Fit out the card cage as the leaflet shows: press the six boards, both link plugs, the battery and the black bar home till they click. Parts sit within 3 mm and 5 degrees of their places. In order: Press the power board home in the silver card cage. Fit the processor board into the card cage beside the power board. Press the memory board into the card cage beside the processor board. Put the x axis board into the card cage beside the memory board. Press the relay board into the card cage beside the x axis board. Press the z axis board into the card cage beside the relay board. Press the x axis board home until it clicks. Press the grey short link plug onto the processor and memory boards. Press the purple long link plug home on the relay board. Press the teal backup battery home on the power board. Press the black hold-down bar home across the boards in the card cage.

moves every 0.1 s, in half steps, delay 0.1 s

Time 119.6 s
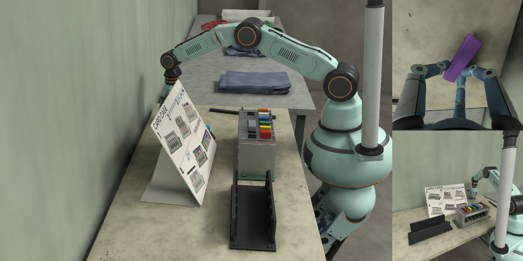C525 R480692707500600500426500567017t500477645i504512639m495512640e555596676

R542432469500490497500
R564430451498484499500
R581438439498480499500
R590446433498478499500
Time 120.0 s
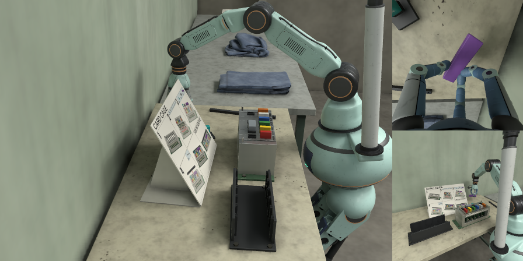C525 R495677696500600500418500557017t500477645i504512639m495512640e565577670

R592448430498476496500
R591448432498476496500
R591450432498476496500
R592454430497476498500
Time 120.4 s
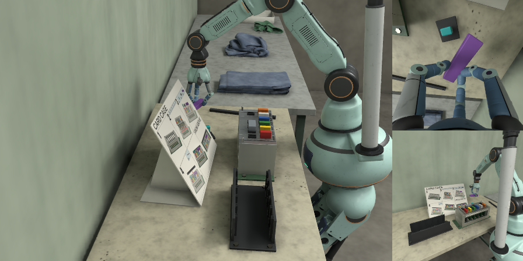C525 R514666681501600500409501541017t500477645i504512639m495512640e582558661

R592456430497478498500
R594458428498478496500
R594460428498476496500
R595462427497476498500
